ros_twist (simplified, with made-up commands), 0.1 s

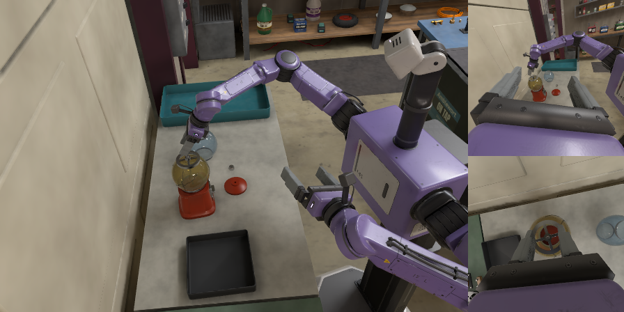R 629 -401 320, 49 -13 -86, -27 -96 0, 46. L 412 78 559, 7 -99 -7, -92 -4 -38, 94. Base. Camera 735 632 1222, -19 -70 -69, -95 32 -6

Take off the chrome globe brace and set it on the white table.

right_twist: {linear: {x: 0.001, y: -0.001, z: -0.097}, angular: {x: 0.00, y: 0.00, z: 0.00}}
right_gripper: {position: 0.046}
left_twist: {linear: {x: 0.000, y: 0.000, z: 0.000}, angular: {x: 0.00, y: 0.00, z: 0.00}}
left_gripper: {position: 0.094}
cmd_vel: {linear: {x: 0.000, y: 0.000}, angular: {z: 0.00}}
